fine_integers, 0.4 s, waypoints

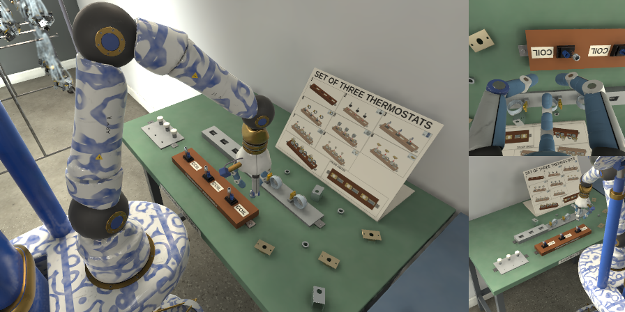R 426 23 944, 0 8 -100, 34 94 8, 32, tips 0 -24 146, 21 12 147, -21 12 147. Base. Camera 124 -490 1559, 34 68 -65, 89 -46 -2
42611,2264,94372,-5425,-30805,-1280,3244,0,-2413,14627,2092,1195,14664,-2107,1240,14678,0,0,0

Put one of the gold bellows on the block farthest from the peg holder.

47264,-736,94237,-14282,-28427,-304,3269,0,-2426,14626,2114,1200,14661,-2124,1269,14680,0,0,0
